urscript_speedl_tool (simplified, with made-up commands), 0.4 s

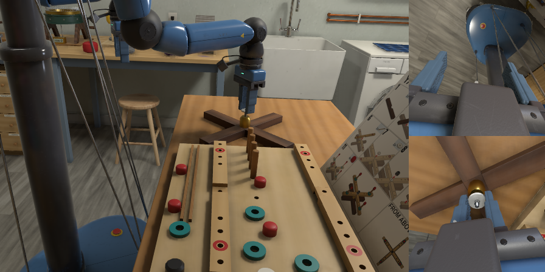R 140 353 979, 0 100 -1, 46 0 -89, 27. L -285 262 1225, 0 100 0, 39 0 -92, 94. Base. Camera 438, 1 42 91, 100 -3 0

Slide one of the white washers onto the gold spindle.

right: speedl(in_tool([0.000, 0.000, 0.035, 0.00, -0.01, 0.00]), a=5)
right: rq_move(131)
left: speedl(in_tool([0.000, 0.000, 0.000, 0.00, 0.00, 0.00]), a=5)
left: rq_move(0)
set_base([0.000, 0.000, 0.000])
